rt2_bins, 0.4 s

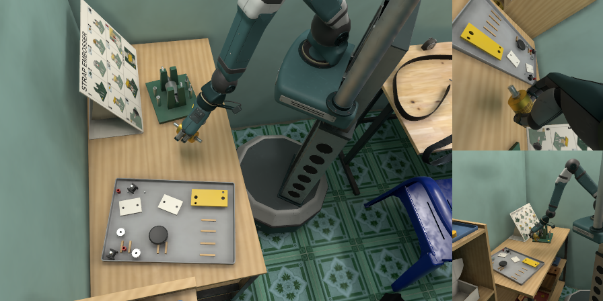R 346 378 128, 32 -12 -94, 19 98 -6, 37, tips 16 21 124, 21 73 125, 4 73 125. Base. Camera 51 906 1083, 14 -48 -87, -91 -42 8

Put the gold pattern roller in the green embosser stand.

0 178 71 146 139 126 82 195 128 128 128 128 128 128 128 128 128 128 128 128
